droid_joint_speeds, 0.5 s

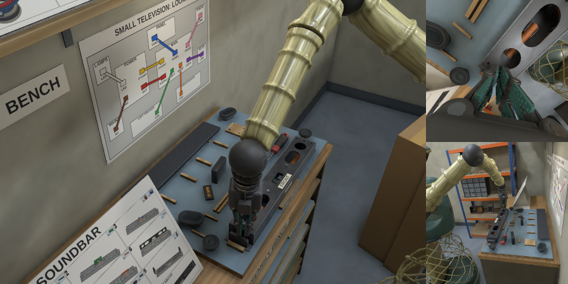R joints 127 11 47 104 124 54 155, 679 59 87, 0 0 -100, -100 -4 0, 8. Torso joints 570. Base. Camera 631 727 897, 15 -77 -62, -98 -18 -1

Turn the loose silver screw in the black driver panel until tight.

[-0.02, 0.02, 0.03, 0.01, -0.03, 0.02, -0.14, 0.80, 0.000, 0.000, 0.000, 0.000]
